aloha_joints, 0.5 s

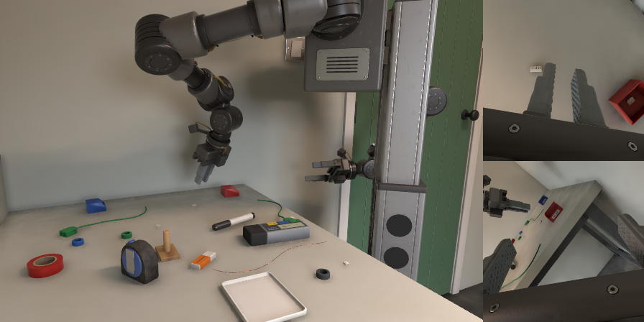R joints -60 10 -3 103 -16 45 -152, 137 -207 53, 93 37 -3, 27 -75 -60, 110. L joints 80 14 -122 118 -58 -52 -10, 441 90 80, 45 -15 -88, -31 -95 1, 19. Torso joints 835. Base. Camera 27 1042 342, 28 -94 -20, -96 -29 0
[1.398, 0.239, -2.121, 2.065, -1.013, -0.907, -0.175, 0.17, -1.046, 0.178, -0.049, 1.802, -0.280, 0.777, -2.659, 1.00, 0.835, 0.000, 0.000, 0.000]

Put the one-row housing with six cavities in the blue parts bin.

[1.338, 0.256, -2.132, 1.964, -1.064, -0.930, 0.006, 0.17, -1.046, 0.178, -0.048, 1.801, -0.280, 0.778, -2.659, 1.00, 0.835, 0.000, 0.000, 0.000]
